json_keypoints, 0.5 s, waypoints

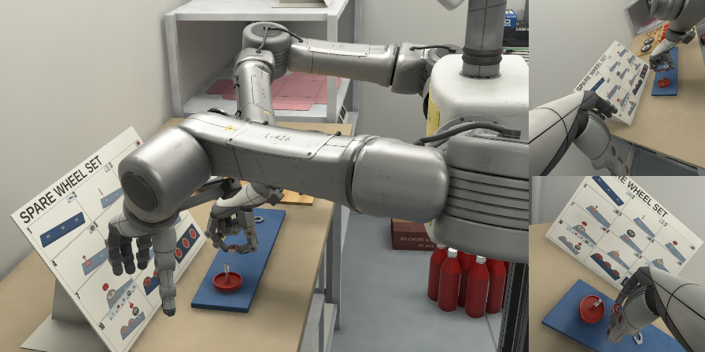R 487 92 74, 2 -1 -100, 100 -6 2, 8, tips 17 34 122, 18 67 123, 7 48 69, -11 46 61. L 501 444 231, 0 0 -100, -71 70 0, 104, tips 9 10 133, 25 -112 135, 6 -113 135, -11 -113 131. Base. Camera 190 1121 708, 20 -89 -41, -98 -20 -4
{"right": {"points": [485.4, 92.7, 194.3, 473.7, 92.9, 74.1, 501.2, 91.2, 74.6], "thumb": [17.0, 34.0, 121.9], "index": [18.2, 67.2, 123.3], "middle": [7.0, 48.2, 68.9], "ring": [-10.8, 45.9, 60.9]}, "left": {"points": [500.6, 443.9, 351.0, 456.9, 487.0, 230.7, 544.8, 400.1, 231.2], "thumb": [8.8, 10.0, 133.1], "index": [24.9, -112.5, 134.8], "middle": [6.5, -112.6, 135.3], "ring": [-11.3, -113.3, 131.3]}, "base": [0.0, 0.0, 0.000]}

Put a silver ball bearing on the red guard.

{"right": {"points": [491.8, 123.8, 194.9, 484.3, 124.3, 74.7, 504.3, 124.1, 75.1], "thumb": [16.0, 39.0, 121.0], "index": [19.0, 62.5, 121.5], "middle": [7.0, 48.2, 68.8], "ring": [-10.8, 45.5, 61.4]}, "left": {"points": [500.7, 444.0, 350.8, 457.0, 487.1, 230.5, 545.0, 400.1, 231.0]}}
